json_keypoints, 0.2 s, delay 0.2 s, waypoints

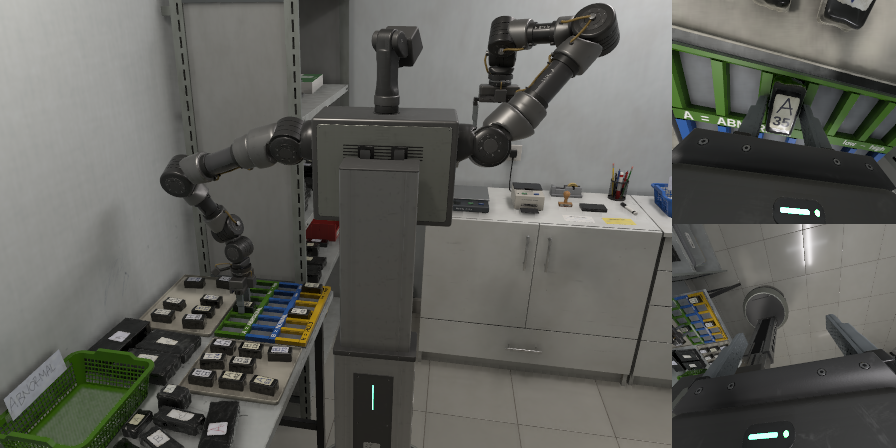R 339 -306 1389, 0 0 -100, 0 -100 0, 110. L 196 474 787, 0 -1 -100, 100 -4 0, 46. Base. Camera -1336 -99 1729, 91 15 -37, 16 -99 -1
{"right": {"points": [339.1, -306.3, 1508.8, 339.2, -241.3, 1388.8, 339.0, -371.3, 1388.8]}, "left": {"points": [196.1, 475.4, 907.3, 229.5, 472.9, 787.4, 163.2, 475.7, 787.3]}, "base": [0.0, 0.0, 0.000]}

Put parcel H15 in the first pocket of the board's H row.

{"right": {"points": [338.4, -307.6, 1508.2, 338.5, -242.5, 1388.2, 338.3, -372.5, 1388.2]}, "left": {"points": [196.4, 474.0, 910.0, 229.3, 473.0, 789.9, 163.1, 475.8, 790.0]}, "base": [0.0, 0.0, -0.001]}
